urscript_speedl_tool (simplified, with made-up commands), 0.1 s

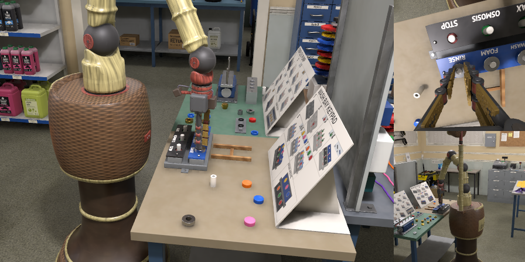R 23 597 1162, 0 100 1, 28 -1 96, 20. Base. Camera 1498, 1 43 90, 100 -2 0

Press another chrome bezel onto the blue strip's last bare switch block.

speedl(in_tool([0.005, -0.004, 0.028, 0.00, 0.00, 0.00]), a=5)
rq_move(217)
set_base([0.000, 0.000, 0.00])
